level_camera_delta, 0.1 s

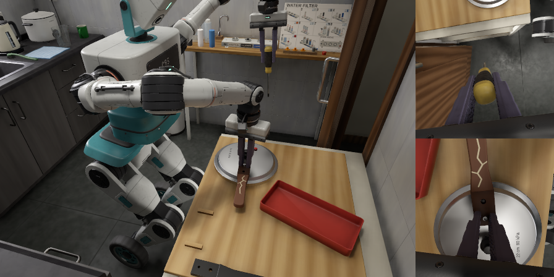R 110 622 708, 0 100 0, -90 0 45, 15. L 224 392 1044, 8 99 -12, -96 11 26, 29. Base. Camera 686, -2 59 81, 100 3 0

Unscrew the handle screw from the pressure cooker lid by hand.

R500500500500500500485 L500499500500500500472 B500500500
